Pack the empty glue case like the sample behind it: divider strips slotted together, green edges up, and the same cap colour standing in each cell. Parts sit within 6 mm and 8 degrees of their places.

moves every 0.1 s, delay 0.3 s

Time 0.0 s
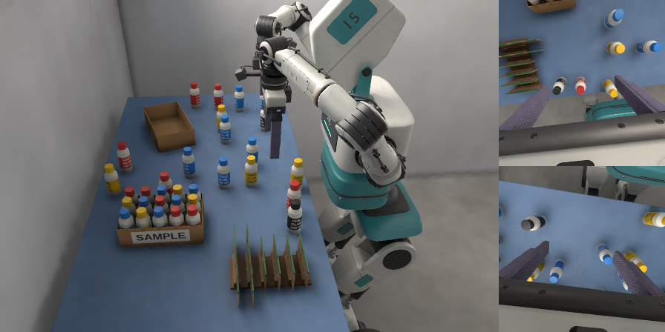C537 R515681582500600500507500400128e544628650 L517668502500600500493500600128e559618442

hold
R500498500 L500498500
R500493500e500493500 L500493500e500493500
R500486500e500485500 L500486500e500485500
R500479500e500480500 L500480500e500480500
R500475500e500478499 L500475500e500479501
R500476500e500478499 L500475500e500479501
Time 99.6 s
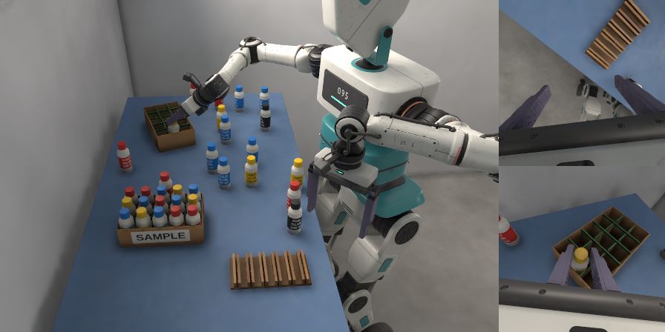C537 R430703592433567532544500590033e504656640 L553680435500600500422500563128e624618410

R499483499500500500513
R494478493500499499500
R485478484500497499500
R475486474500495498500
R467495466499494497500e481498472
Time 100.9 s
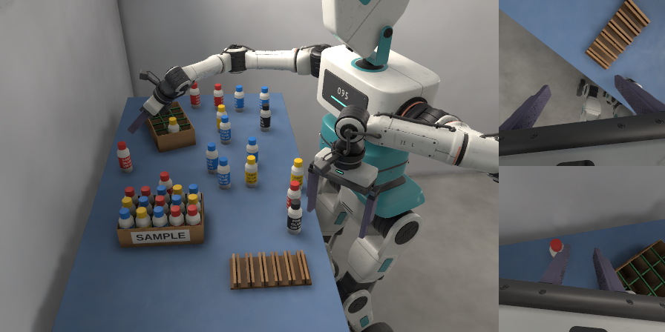C537 R402694563436575518527499596046e489654614 L553680435500600500422500563128e624618410

R491500492
hold
hold
hold
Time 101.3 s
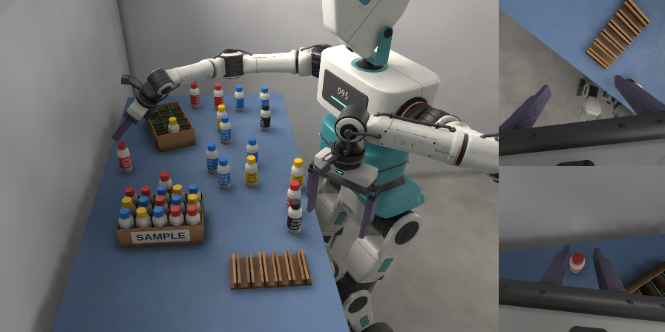C537 R393694553437577513520499598046e486652599 L553680435500600500422500563128e624618410

R500506500
R500512499
R500517499
R500520500
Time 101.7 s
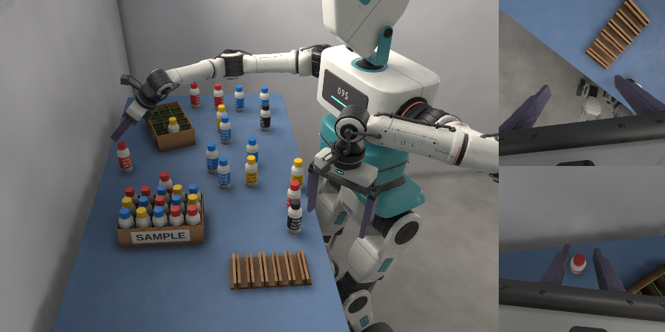C537 R392694553437576513519500598046e486652599 L553680435500600500422500563128e624618410

R500518500
R500514500
R500507500
R501503500
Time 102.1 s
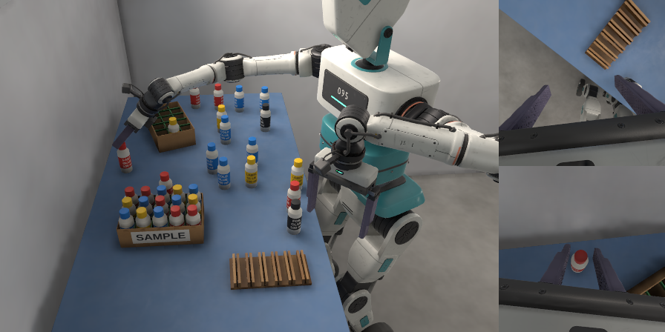C537 R393702553437577513520500598046e486655599 L553680435500600500422500563128e624618410

hold
R500500500500499499460
R500500501500499499460
R500499500500500500460
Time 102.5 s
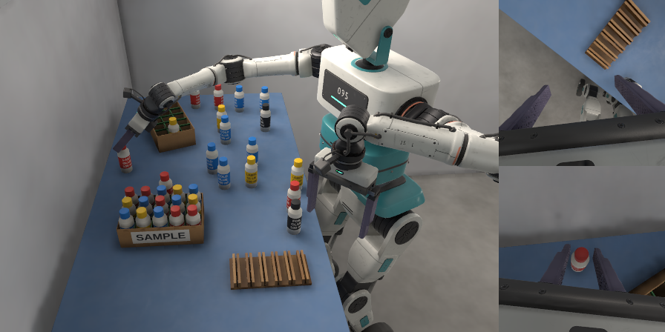C537 R393705553437576513519500598046e487657599 L553680435500600500422500563128e624618410

R500500500
R500500500500500500471
hold
hold
